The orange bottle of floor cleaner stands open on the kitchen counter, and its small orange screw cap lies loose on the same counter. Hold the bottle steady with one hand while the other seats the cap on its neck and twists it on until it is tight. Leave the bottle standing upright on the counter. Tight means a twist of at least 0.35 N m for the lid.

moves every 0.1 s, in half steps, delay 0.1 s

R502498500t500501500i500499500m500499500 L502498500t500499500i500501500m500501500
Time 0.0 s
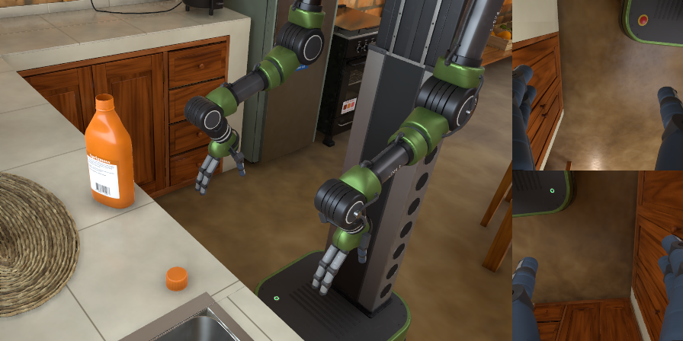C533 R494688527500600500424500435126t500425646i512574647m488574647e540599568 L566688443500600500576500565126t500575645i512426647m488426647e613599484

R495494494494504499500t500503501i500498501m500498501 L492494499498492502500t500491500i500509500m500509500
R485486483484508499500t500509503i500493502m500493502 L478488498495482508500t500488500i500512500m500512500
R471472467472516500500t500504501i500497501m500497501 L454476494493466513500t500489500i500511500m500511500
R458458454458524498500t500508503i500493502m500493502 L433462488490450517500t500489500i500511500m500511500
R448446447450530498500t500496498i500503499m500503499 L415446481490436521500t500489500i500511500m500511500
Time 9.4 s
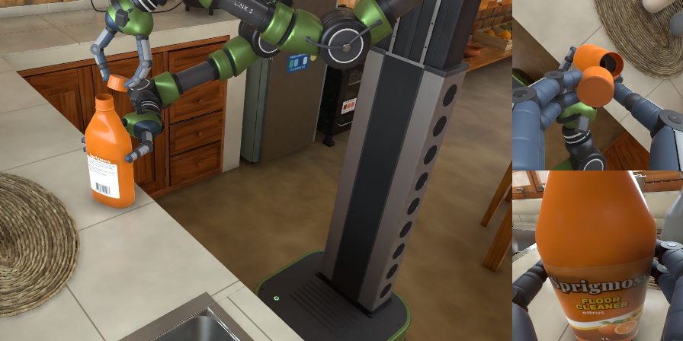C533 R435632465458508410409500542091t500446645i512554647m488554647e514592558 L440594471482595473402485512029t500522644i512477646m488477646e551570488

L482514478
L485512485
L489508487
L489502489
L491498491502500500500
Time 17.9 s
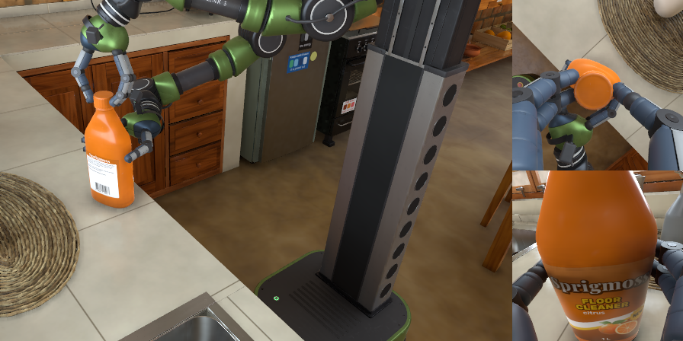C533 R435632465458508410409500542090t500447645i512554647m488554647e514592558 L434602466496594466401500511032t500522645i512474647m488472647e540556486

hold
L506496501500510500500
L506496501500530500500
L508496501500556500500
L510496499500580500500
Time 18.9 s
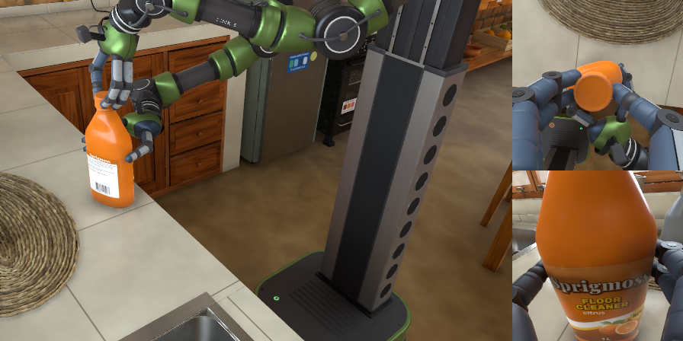C533 R435632465458508410409500542090t500447645i512554647m488554647e515592558 L435602466474594478437501577030t500521644i512475646m488473647e545562479

L508496497502610502500
L506496495502600500500
L506496495502582500500
L508496497502560500500t500484494i500514496m500515496
L508496497502538500500t500501500i500501500m500501500
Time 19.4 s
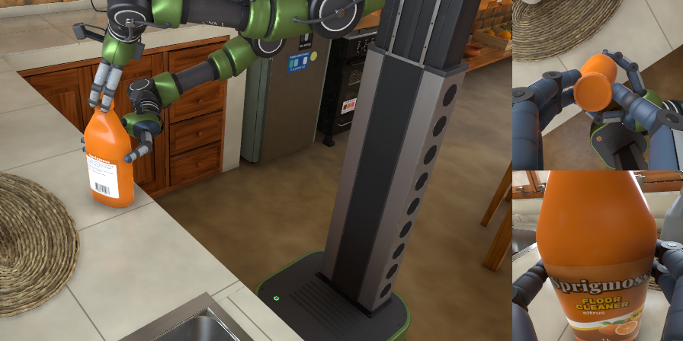C533 R435632465458508410410500543090t500447645i512554647m488554647e514592558 L434602466466594500501501600030t500521644i512475646m488473647e539550470

Lt500501500i500499500m500499500
Lt500502500i500497500m500497500
L506496501500492500500t500502500i500496500m500496500
L506498501500470498500t500506500i500495500m500495500
L506498503500444498500t500507500i500497500m500498500
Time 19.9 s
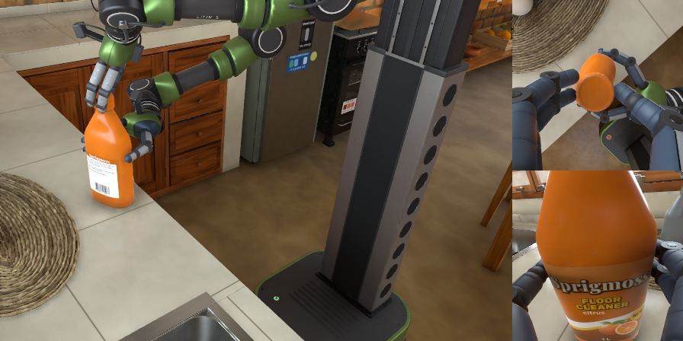C533 R435632465458508410410500543090t500447645i512554647m488554647e514592558 L435602465466594504511500599038t500526645i512472646m488470647e536542468

L506498504500418500500m500500499
L503498508500402500500t500503500m500501500
L503498508500394502500
L501496506500392502500
L500498504500390502500
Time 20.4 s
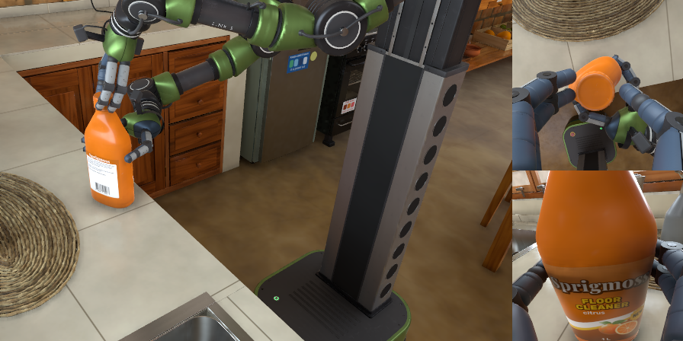C533 R435632465458508410410500543090t500447645i512554647m488554647e514592558 L435602466471594484452500588046t500532645i512470646m488469647e544559475

L498498504500390502500
L498498504500390502500
L498496502498400502500t500496500i500505500m500505500
L498496502498416502500
L500496500498442502500t500496500m500505500
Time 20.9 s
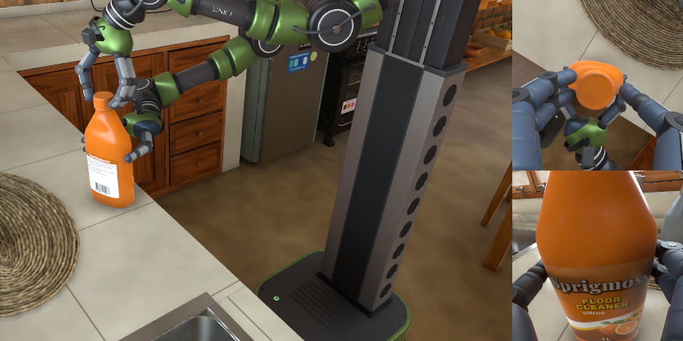C533 R435632465458508410410500543090t500447645i512554647m488554647e514592558 L434602466490594469405500531042t500531645i512471646m488471647e543560484

L502496500498468502500t500496500i500500501m500501500
L504498500498486500500t500496501i500499500
L504498500t500496501
L504498500t500496500
Lt500494500
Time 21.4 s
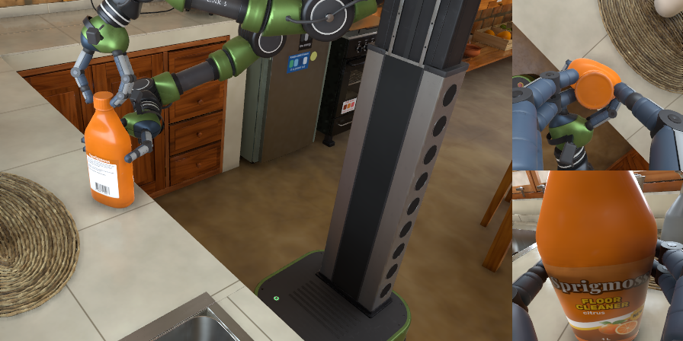C533 R435632465458508410409500543090t500447645i512554647m488554647e514592558 L434602466496594466401500511036t500525646i512472647m488472647e540556487

Lt500494500
Lt500493498i500506499m500506499
Lt500482492i500517495m500517495
Lt500471485i500526491m500526491
L506498499t500469483i500527490m500528490
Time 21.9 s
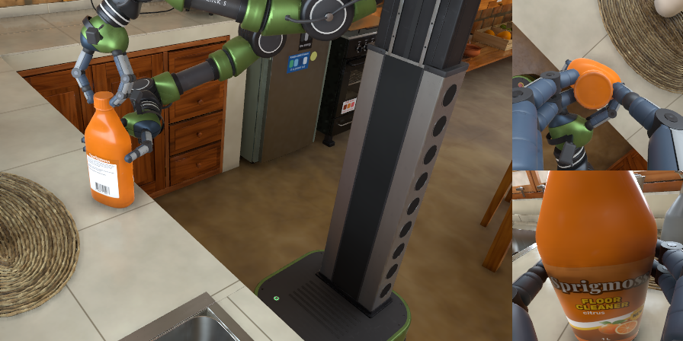C533 R435632465458508410409500543090t500447645i512554647m488554647e514592558 L434602466496594466401500511031t500521645i512474646m488473647e540556487

L508496499t500469483i500527490
hold
Lt500470484
hold
Rt500538495m500469497
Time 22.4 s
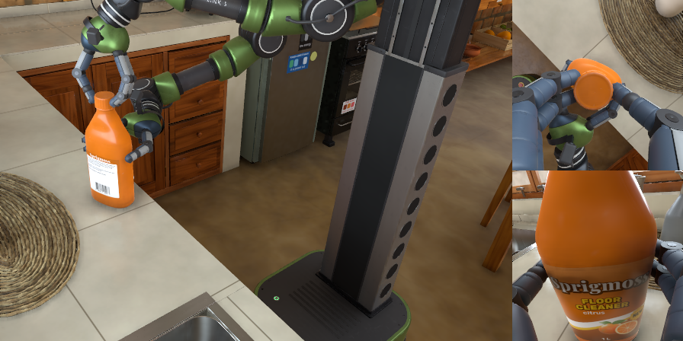C533 R435632465458508410409500542090t500447645i512554647m488554647e515592558 L434602466496594466401500511029t500520644i512474646m488474646e540556487

hold
L506496499500506500500
L508496499500534500500
L510496499500568500500
L512496497500594502500
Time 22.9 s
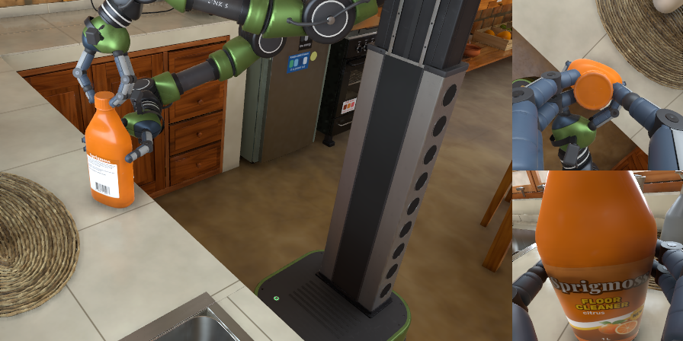C533 R435632465458508410409500542090t500447645i512554647m488554646e515592558 L434602466495594466401501516029t500521644i512474646m488474646e541557486

L510496497502604502500
L508496497502590502500
L506496499502570502500
L506496499500554502500
L506496499500546500500
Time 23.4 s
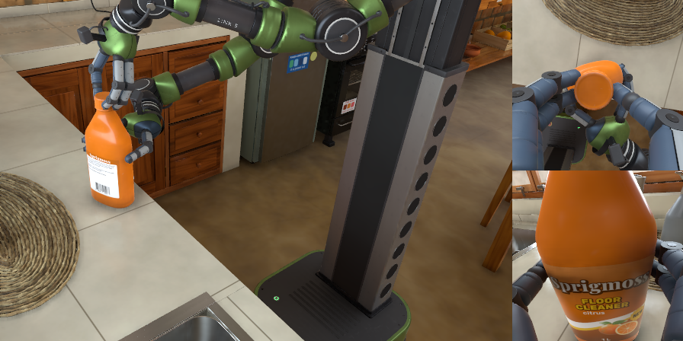C533 R435632465458508410409499542090t500447645i512554647m488554646e515592558 L435602466477594476428500570029t500521645i512475646m488474646e546563479

L506496499500542500500
L506496497502542500500
L506496497502542500500
L506496497500542500500
L506496497500536502500
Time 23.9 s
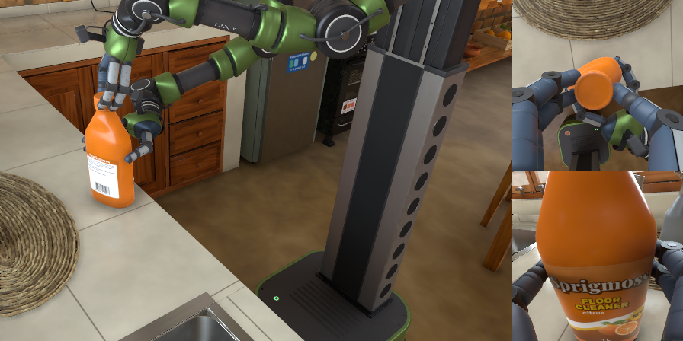C533 R435632465457508410410500543091t500447645i512554647m488554646e515592558 L435602466470594485455500589029t500521645i512475646m488475646e545561476

L506496497500528502500
L506494497500522502500
R504498500500500500500 L504498500500496500500
hold
hold
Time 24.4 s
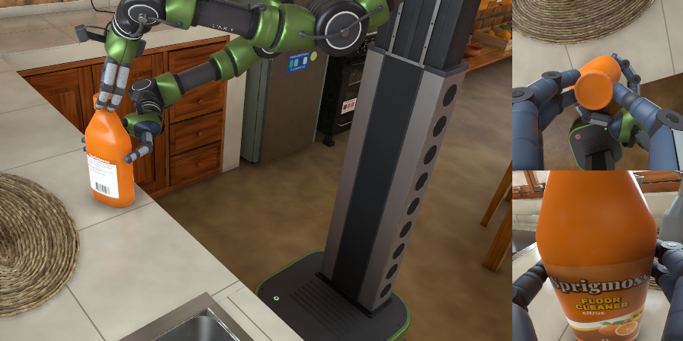C533 R435632465456508411410500544090t500447645i512554647m488554646e515592558 L435602465468594488464500593029t500521645i512475646m488475646e544559474

hold
hold
Rt500524499i500481500m500481500 L504496498t500480492i500516495m500516495
R504496502t500504500i500497500m500497500 L504494498t500497499i500503500m500503500
Rt500499500i500501500m500501500 Lt500501500i500499500m500499500
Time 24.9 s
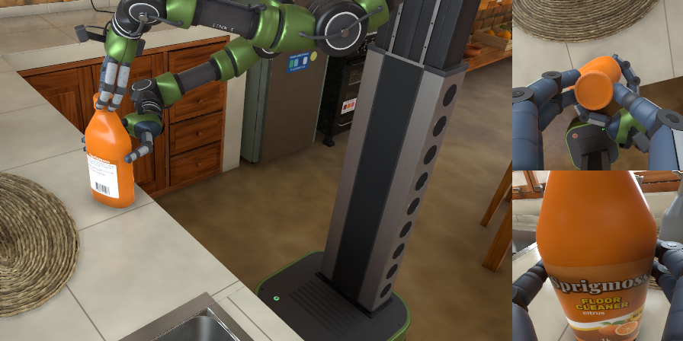C533 R435632465456508411410500544091t500447645i512555646m488555646e516592558 L435602466469594487462500593030t500522645i512475646m488474646e544559474

R506496504t500497500i500502500m500502500 L506492501t500502500i500497500m500497500
R507496507t500497500i500503500m500503500 L506490501t500502500i500496500m500496500
R509496511t500493500i500506500m500505500 L506486501t500507500i500494500m500494500
R511496515t500485500i500514500m500513500 L506480501t500518500i500486500m500486500
R514496521t500483500i500515500m500512501 L510472503t500523499i500482500m500482500
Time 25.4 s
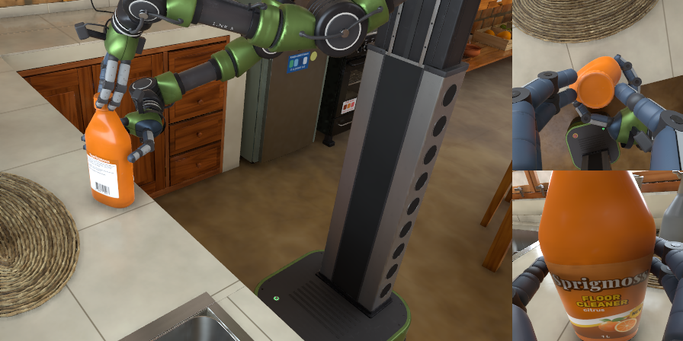C533 R436632467457509410410500544103t500440645i512560646m488560646e516593559 L435601466469594487463500593041t500528645i512470646m488470646e544559474

R524494542m500511501 L521450508t500517500i500486500m500487500
R535492563t500494500m500506500 L537432513t500508500
R543490580m500503500 L549428518
R547488586 L556436521m500499500
R543490580 L552454521
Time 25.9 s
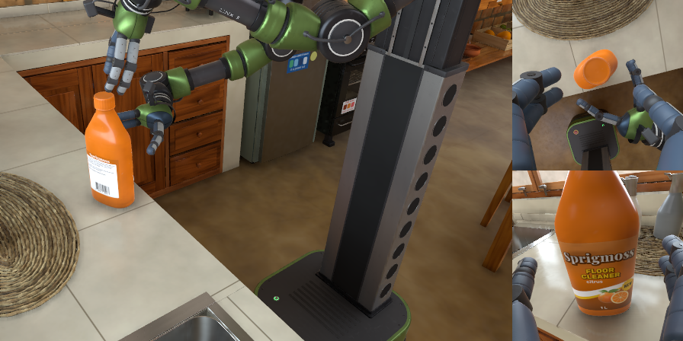C533 R441631477457509410410500544126t500425645i512574646m488574646e524596564 L440590468468594487463500593076t500547645i512454647m488455646e546562475

R538492570 L543466516
R530494553
R523496540 L512490503
R514496523
L504498500
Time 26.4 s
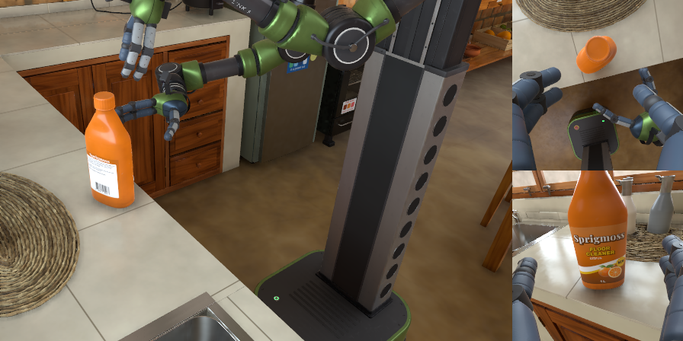C533 R447630490457509410410500544126t500425645i512574646m488574646e535598570 L447585470468594487463500593076t500547645i512454647m488455647e549566476

hold
hold
hold
hold
hold
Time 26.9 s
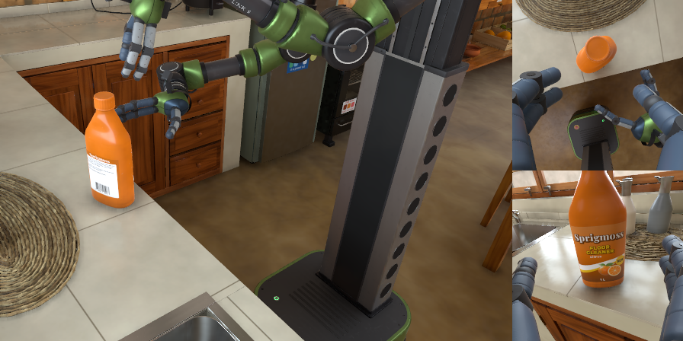C533 R448630491457508410410500544126t500425645i512574646m488574646e536598570 L447585471469594487463500593076t500547645i512454647m488455647e549566476

L502498500
hold
hold
hold
hold
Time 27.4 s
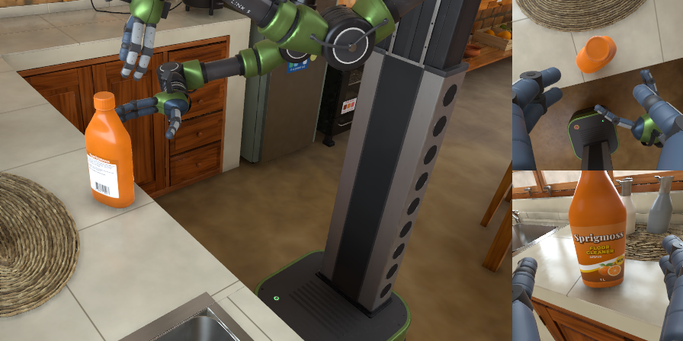C533 R448630491457508410410500544126t500425645i512574646m488574646e536598570 L446585471469594487463500593076t500547645i512454647m488455647e549566476

done
